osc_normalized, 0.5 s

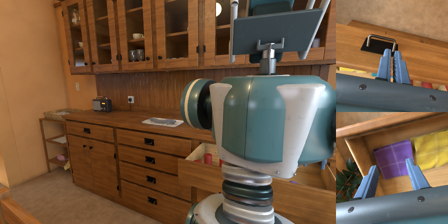R 456 -102 197, 0 0 -100, -23 97 0, 50. L 264 136 135, 25 6 -97, -22 97 0, 6. Base. Camera -512 -141 599, 72 67 -20, 68 -74 -3

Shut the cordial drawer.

[0.000, 0.000, 0.000, 0.000, 0.000, 0.000, 0.09, 0.166, 0.006, -0.143, 0.017, -0.073, 0.001, 0.85, 0.000, 0.000, 0.000]
